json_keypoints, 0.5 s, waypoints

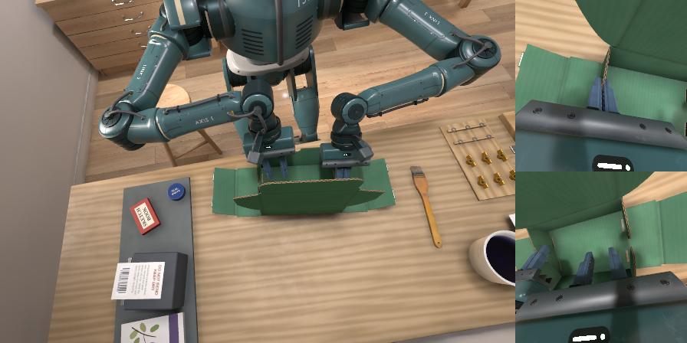R 434 -65 93, 37 10 -93, -13 -98 -15, 27. L 488 93 41, 62 -9 -78, -16 -99 -1, 2. Base. Camera 680 -101 680, -40 -2 -91, 16 98 -9
{"right": {"points": [389.6, -76.1, 204.0, 436.6, -41.7, 96.5, 430.7, -87.6, 89.4]}, "left": {"points": [414.4, 104.3, 135.2, 486.8, 82.4, 41.3, 490.2, 104.0, 41.5]}, "base": [0.0, 0.0, 0.000]}

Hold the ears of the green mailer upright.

{"right": {"points": [352.0, -97.1, 156.1, 426.7, -79.4, 59.8, 419.4, -134.0, 59.9]}, "left": {"points": [415.3, 104.3, 132.0, 487.2, 83.6, 37.7, 490.3, 103.4, 37.9]}, "base": [-0.1, 0.1, 0.000]}
